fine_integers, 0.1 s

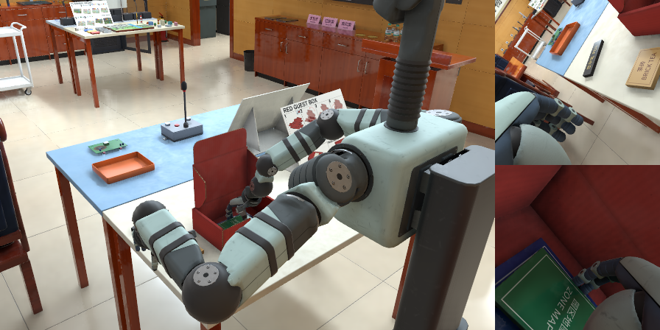R 559 27 804, -1 0 -100, 100 1 -1, 67, tips 13 0 104, 20 79 105, 6 80 105, -9 34 53. L 410 419 948, 9 -2 -100, -96 25 -10, 60, tips 12 -3 105, 17 -75 106, 3 -75 105, -11 -76 102. Base. Camera -381 788 1629, 68 -58 -45, -64 -77 2
55887,2664,80384,-22093,-22239,42,6716,1278,-5,10444,2013,7917,10521,591,8025,10513,-868,3386,5303,41047,41936,94795,-18811,24344,-1117,6001,1235,-270,10455,1729,-7529,10571,348,-7532,10507,-1090,-7613,10234,0,0,0

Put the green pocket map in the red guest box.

55980,2570,80484,-22090,-22236,20,5220,1350,309,10469,1998,7717,10538,605,7928,10514,-869,3385,5335,41034,41928,94809,-18810,24344,-1127,6019,1250,-253,10453,1725,-7461,10569,320,-7453,10564,-1095,-7627,10235,4,-12,-1
